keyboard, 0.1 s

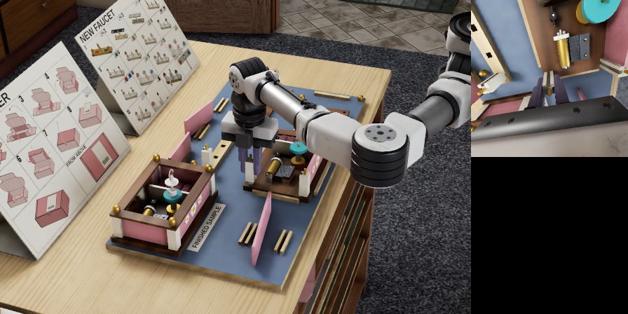R 9 988 1376, 1 100 0, 94 -1 -35, 18. Base. Camera 1060, -1 57 82, 100 2 0

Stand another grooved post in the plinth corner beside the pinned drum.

> a1 f2 w1 x8
